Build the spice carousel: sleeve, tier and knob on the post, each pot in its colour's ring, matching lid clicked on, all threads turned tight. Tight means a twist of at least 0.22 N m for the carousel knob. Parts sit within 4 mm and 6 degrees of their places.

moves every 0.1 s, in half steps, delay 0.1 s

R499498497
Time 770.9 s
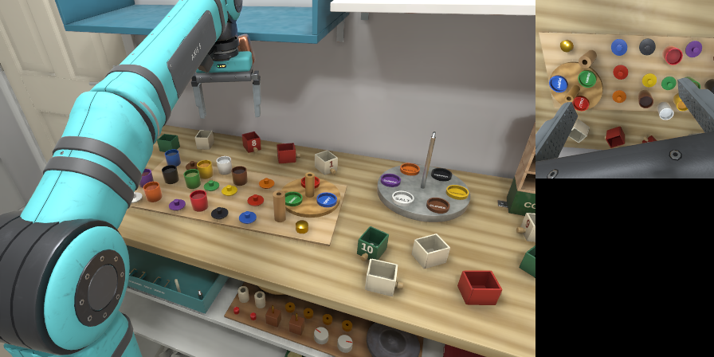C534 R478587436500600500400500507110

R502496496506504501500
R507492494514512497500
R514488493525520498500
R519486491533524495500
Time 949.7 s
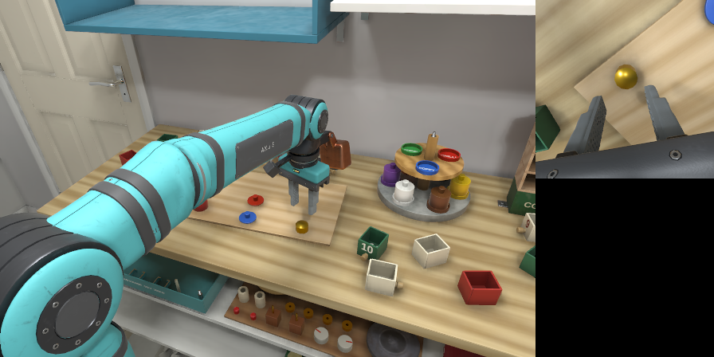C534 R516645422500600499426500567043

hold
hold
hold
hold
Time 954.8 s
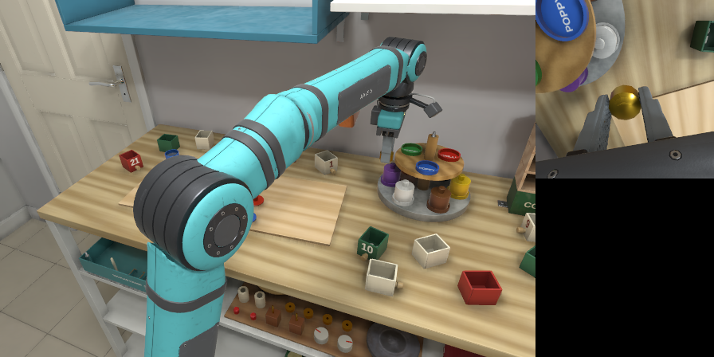C534 R570621442500600500466500406031

R549476517500450500500
R549476517500450500500
R549476517501448498500
R549476517501448498500
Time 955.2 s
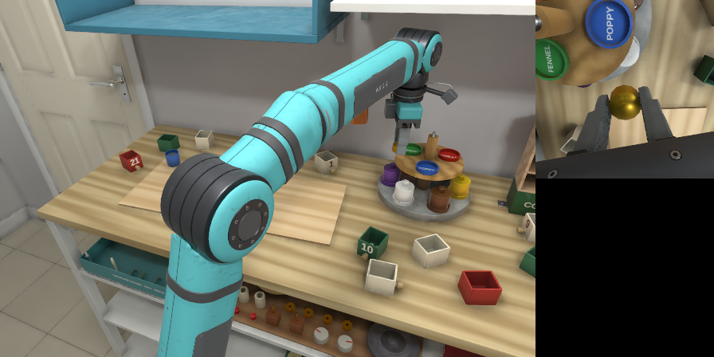C534 R578617445500600500493500400031

R547474516501448498500
R549474517500448500500
R549476517500448500500
R547478516500450500500
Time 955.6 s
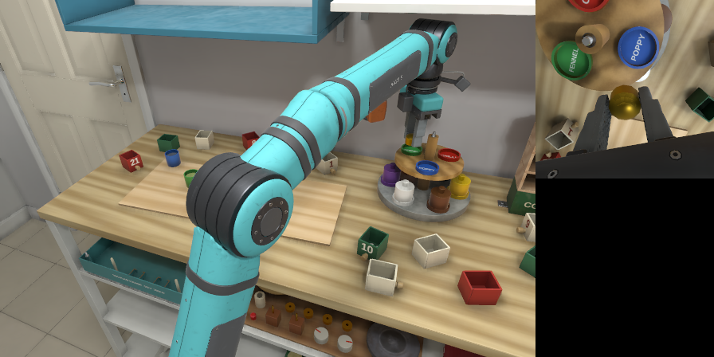C534 R586614448500600500522500402031

R544478515500454500500
R536480511500460500500
R525486508
R512492503501486498500
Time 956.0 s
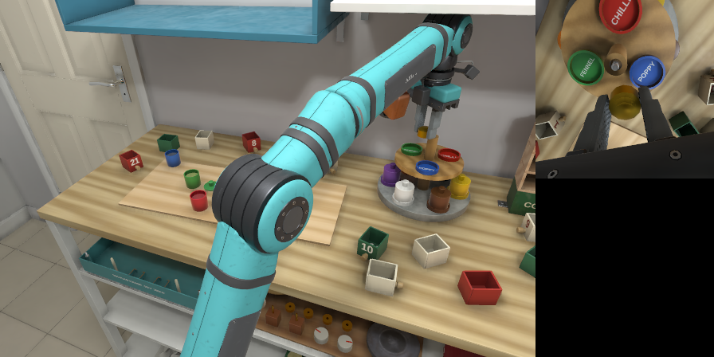C534 R593611450499600500545500411031

R502494501
hold
hold
hold
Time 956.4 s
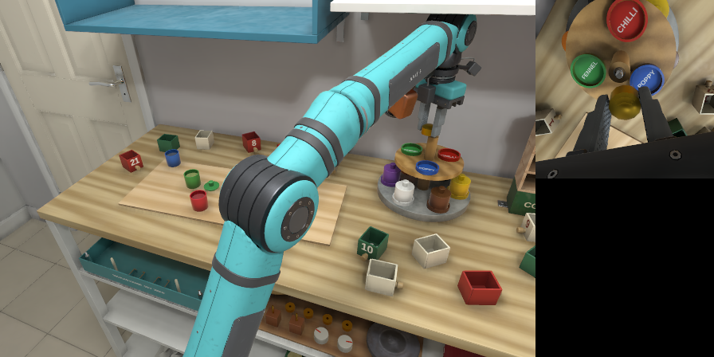C534 R594611451500600500549500413031

R511496505
R521496511
R529498515
R526498516
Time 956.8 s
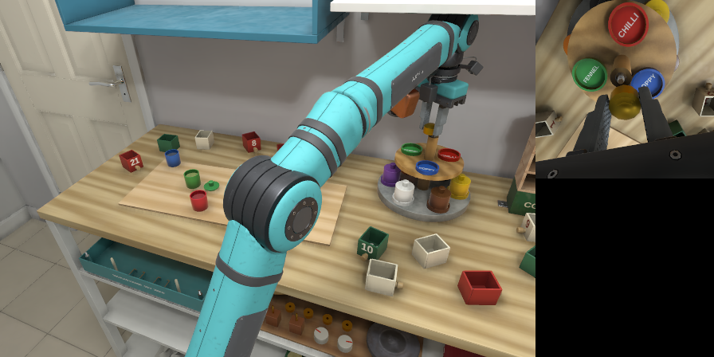C534 R597611453500600500549500413031

R516498509500500500500
R507502503
R502504501
R499508497
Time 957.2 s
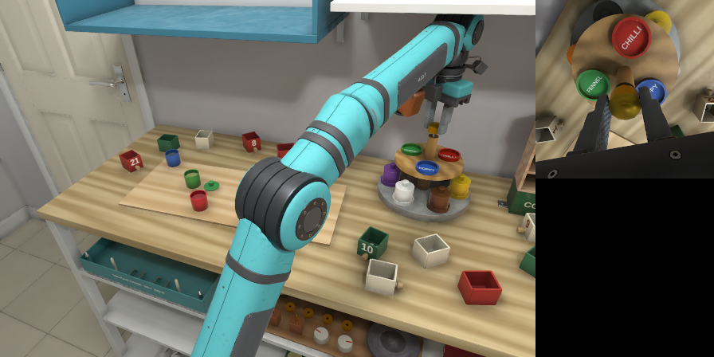C534 R599612454500600500549500413031

R498510499
R496510498
R496506498
R496502498
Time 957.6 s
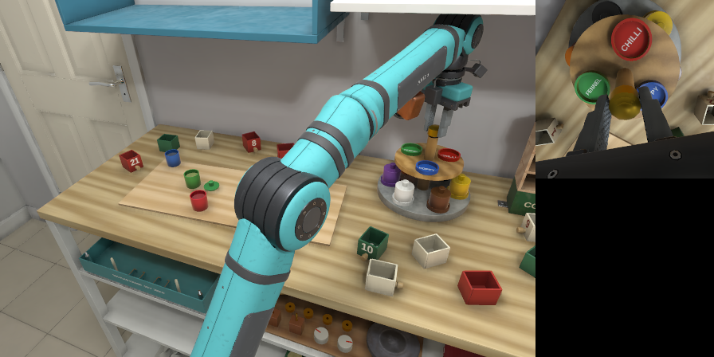C534 R599613454500600500549500413031

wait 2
R496502498500546500500
R496502498500592500500
R496502498500628500500
R496502498500642500500
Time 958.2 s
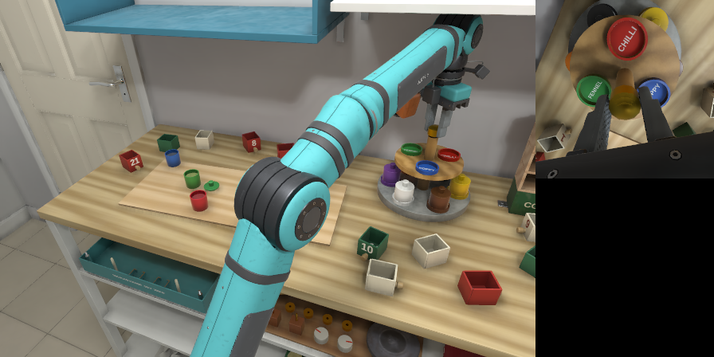C534 R599613454500600500523500403031

R496502498500648500500
R496502498500646500500
R496502498500622500500
R496502498500592500500
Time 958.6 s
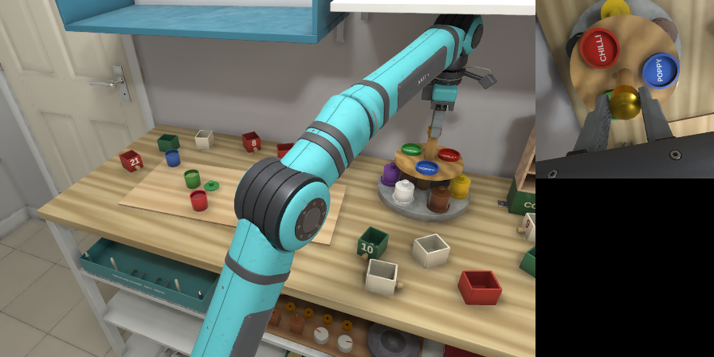C534 R599613454500600500448500414031

R496502498500570500500
R496502498500558500500
R496502498500554500500
R498502499500556500500
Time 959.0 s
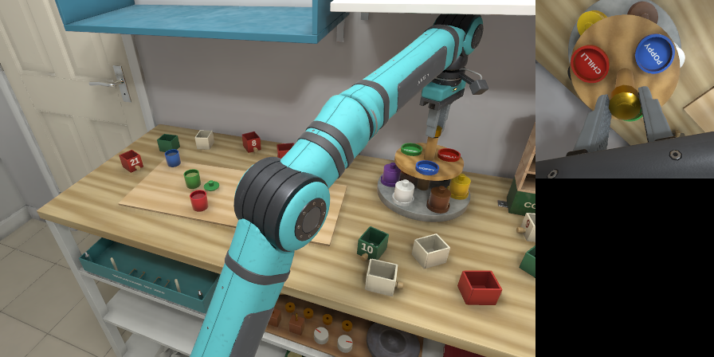C534 R599613454500600500419500441031

R498502499500582500500
R496502498500610500500
R496502498500634500500
R498502499500640500500
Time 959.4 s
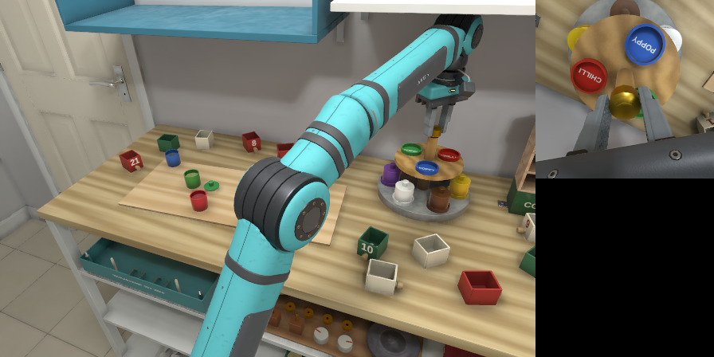C534 R599613454500600500401500483031

R498502499500620500500
R498502499500592500500
R498502499500570500500
R498502499500558500500
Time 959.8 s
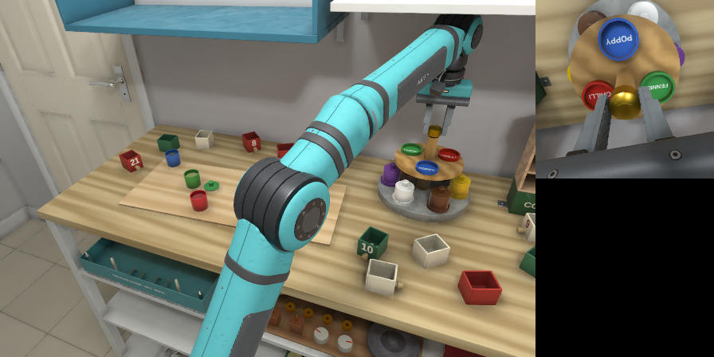C534 R599613454500600500410500544031

R498502499500554500500
R498502499500556500500
R498502499500582500500
R498502499500610500500
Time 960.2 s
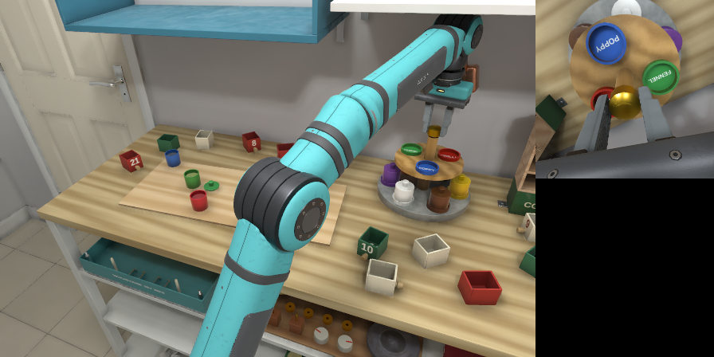C534 R599613454500600500427500569031

R498502499500634500500
R498502499500646500500
R498502499500650500500
R498502499500646500500
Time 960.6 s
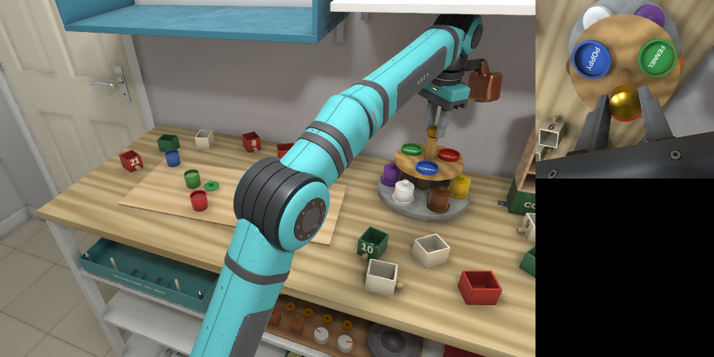C534 R599613454500600500489500599031

R498502499500622500500
R498502499500592500500
R498502499500570500500
R499502497500558500500
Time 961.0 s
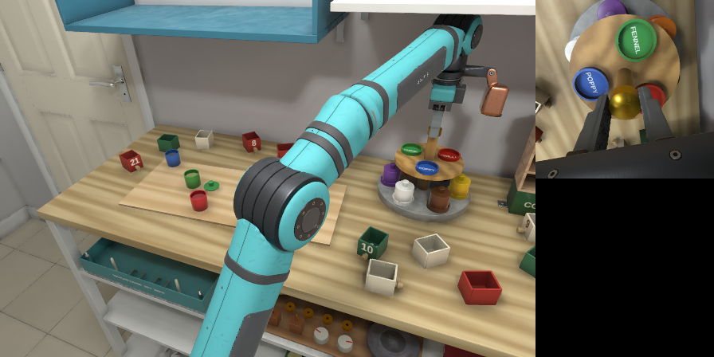C534 R599614454500600500550500587031

R499502497500554500500
R499502497500556500500
R499502497500582500500
R499502497500610500500
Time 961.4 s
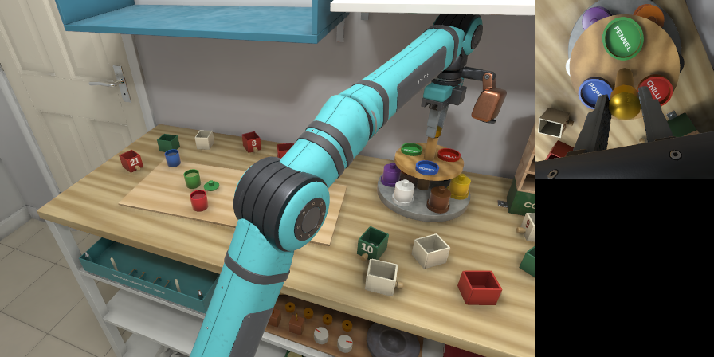C534 R599614454500600500574500567031

R499502497500634500500
R499502497500646500500
R499502497500650500500
R499502497500644500510
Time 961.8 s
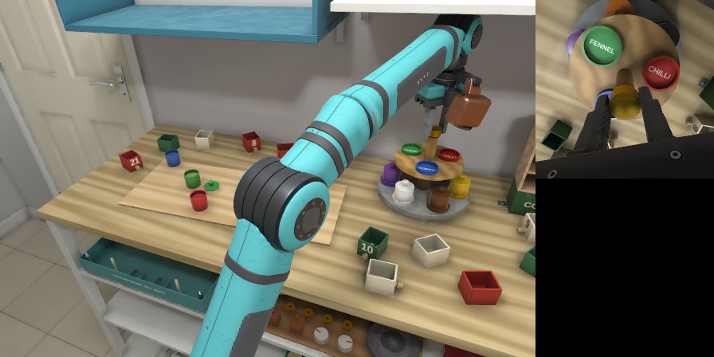C534 R599614454500600500600500504031

R497502497500606500500
R496500498500562500500
R496496498
R498496499500502500500
